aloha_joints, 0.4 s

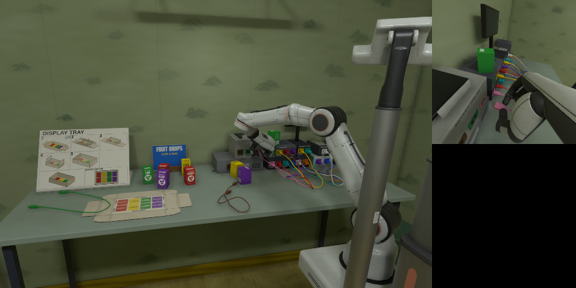R joints -27 29 76 -73 95 111, 730 137 930, 44 -2 -90, -6 -100 0, 2, tips 25 51 154, 26 83 157, 9 65 87, -14 62 78, -32 61 70. Torso joints 344. Base. Camera -563 670 1391, 94 -21 -27, -21 -98 1
[-0.468, 0.503, 1.331, -1.282, 1.655, 1.938, 0.02, 0.025, 0.051, 0.154, 0.026, 0.083, 0.157, 0.009, 0.065, 0.087, -0.014, 0.062, 0.078, -0.032, 0.061, 0.070, 0.344, 0.000, 0.000, 0.000]

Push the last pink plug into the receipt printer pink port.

[-0.463, 0.523, 1.292, -1.282, 1.685, 1.898, 0.00, 0.026, 0.061, 0.150, 0.028, 0.071, 0.151, 0.009, 0.064, 0.088, -0.014, 0.062, 0.079, -0.031, 0.060, 0.072, 0.344, 0.000, 0.000, 0.000]
